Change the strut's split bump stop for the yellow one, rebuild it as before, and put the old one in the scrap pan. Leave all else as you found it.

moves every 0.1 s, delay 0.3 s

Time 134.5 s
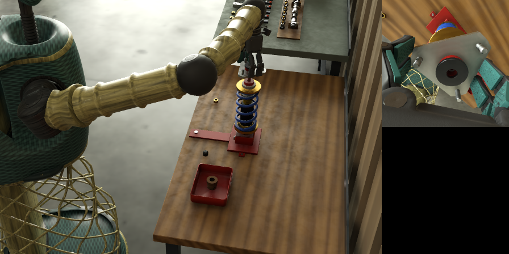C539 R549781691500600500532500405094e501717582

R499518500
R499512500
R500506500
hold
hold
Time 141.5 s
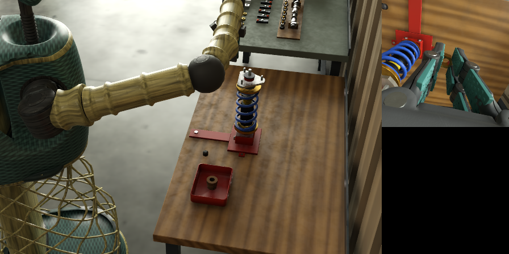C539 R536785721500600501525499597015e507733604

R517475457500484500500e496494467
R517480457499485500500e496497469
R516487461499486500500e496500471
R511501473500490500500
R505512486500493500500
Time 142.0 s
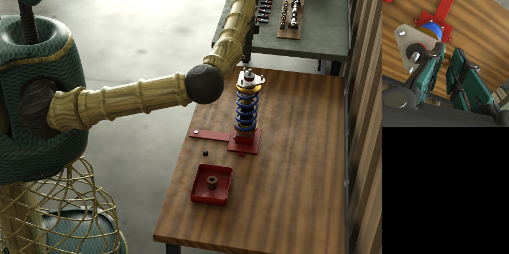C539 R546771697500600500495500600015e505729585

R502510495
R501503499
hold
hold
hold
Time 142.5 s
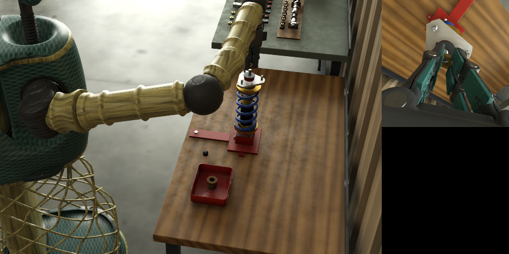C539 R549773689500600500483500599015e505731578

hold
hold
R499501500
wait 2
R500499501
hold
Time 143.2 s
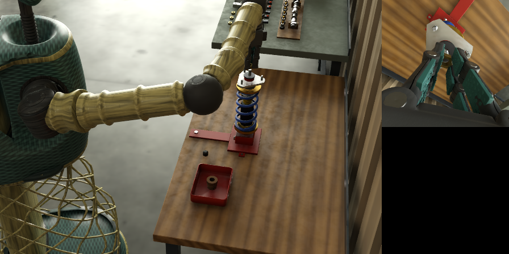C539 R549774689500600500483500599015e505732578

R500501500
R500505500
R500508500
R500508500
R499506500
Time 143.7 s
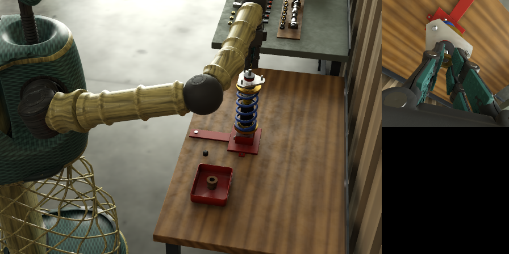C539 R549774689500600500483500599015e505732578

R499502500
Re501504500
hold
hold
R500506500
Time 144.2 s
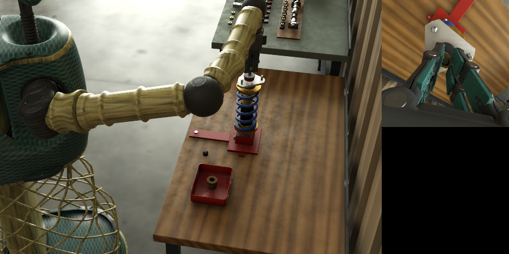C539 R549777689500600500483500599015e505733577

R499511500
R500509500
hold
hold
R499503501499521501500e500499502
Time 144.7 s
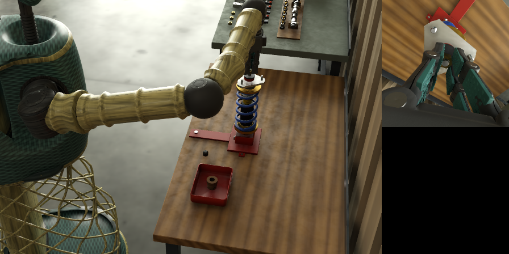C539 R550780689500600501483500599015e506734577

R499503500499542500500
R499503500500549500500e498492500
R499503500500551500500e498494499
R499503500499551500500e498493501
R499503500499551500500
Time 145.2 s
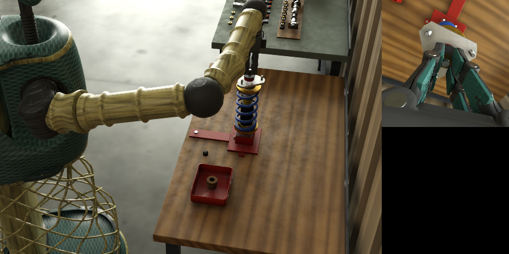C539 R550780689500600500523500597015e505732577

R499503500500551500500e497490500
R499503500500550500500e498492501
R499503500500550501500e498492502
R500503500500551500500
R499502500499552500500e496488502
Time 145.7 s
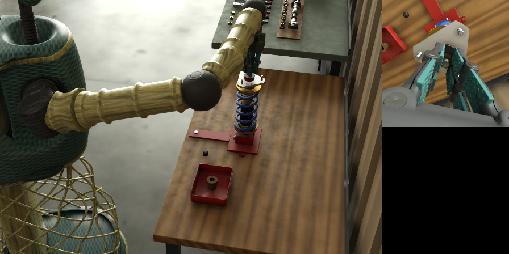C539 R550780689501600500593499536015e503727578

R500502500499552500500
R500502500500553500500e497489504
R500502500500554500500
R500502500499553500500e495487503
R500502500499553500500
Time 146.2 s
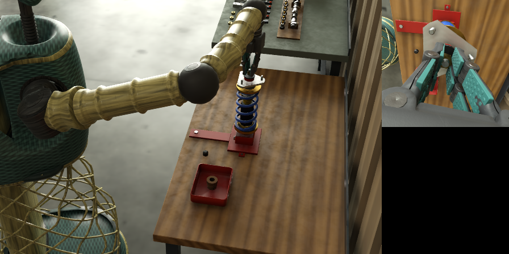C539 R550780689500600500583500444015e501720579

R500502500500553500500e495486504
R500502500500553500500e495487504
R500502500500553500500e494485505
R500502499499554500500e493484506
R500502499499553500500
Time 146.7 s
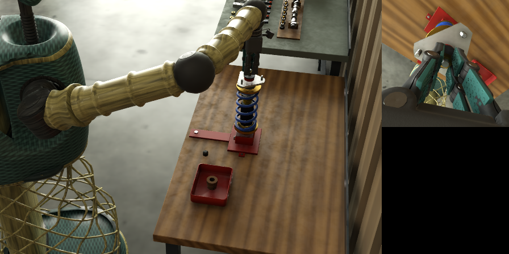C539 R550780689500600500497500400015e498712581

R500502499499553500500e492483507
R500502500499553500500
R500502499499553500500e491482509
R500502499499553500500e491483509
R500502499499553500500
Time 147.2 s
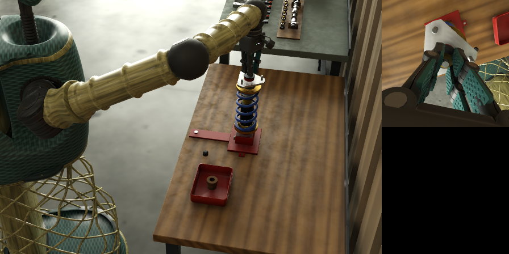C539 R550780689500600500413500450015e494702585

R500502499499541500500
R500502499499520500500
Re500500500
hold
hold
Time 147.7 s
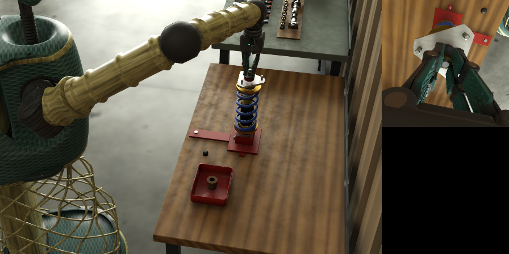C539 R550781689500600500406500533015e489694589

R500502499499500500514
hold
hold
R500499500
R500499501500488500500
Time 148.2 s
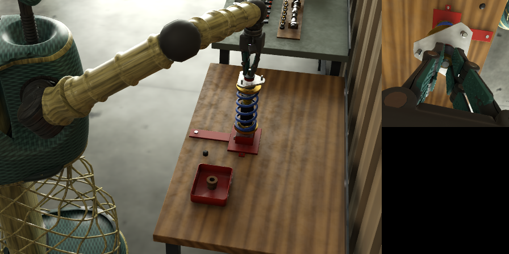C539 R550781689500600500406500535025e489694589

R500499501500466500500e507513492
R500500500500451500500
R500501500500447500500e511520488
R499499501500447500500
R499500501500447501500e509519491
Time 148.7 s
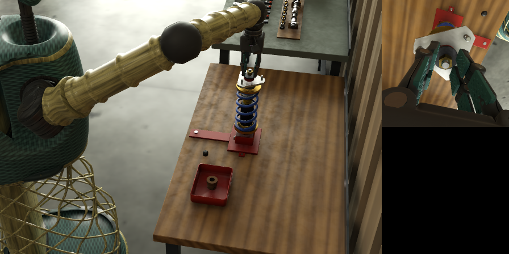C539 R550781689500600500400500501029e492698587

R499500501500447501500e509521492
R500501500500447501500
R500500500500447500500e508518493
R499499501500446500500
R500500500500447500500e507516495
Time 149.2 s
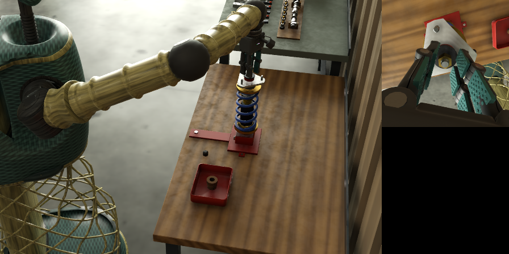C539 R550781689500600500446500416029e497709582

R500500500500449500500
R499501500500449501500e505515496
R499500501500449501500e506517497
R500500501500449500500
R500499501500449500500e504512498
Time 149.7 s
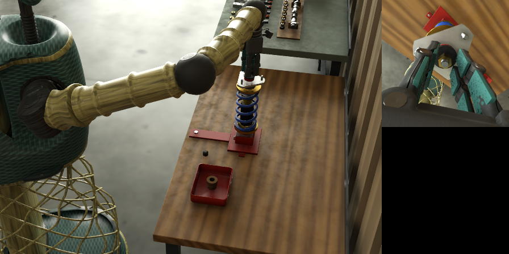C539 R550781689500600500543500410029e500717579

R499499501500449500500
R500500500500449500500e504513498
R499500500500450501500
R499500500500450501500e504513498
R500499501500449500500
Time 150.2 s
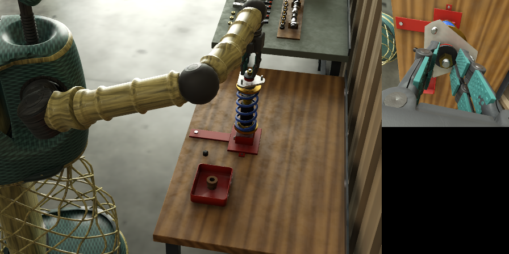C539 R550780689500600500599500485029e503724578

R500501501500449500500e504512500
R500500500501449500500
R500500500501449500500e503511498
R499499500500450500500e503511500
R499500500500456500500
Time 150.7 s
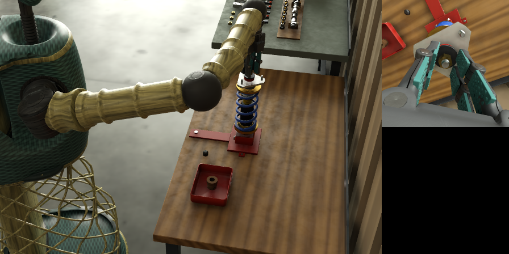C539 R549780689500600500568500573029e505730578

R500500501500462500500e502507500
R500499500500473500500
R500500500500485500500
R499500501500494500500
R499500501500498500500
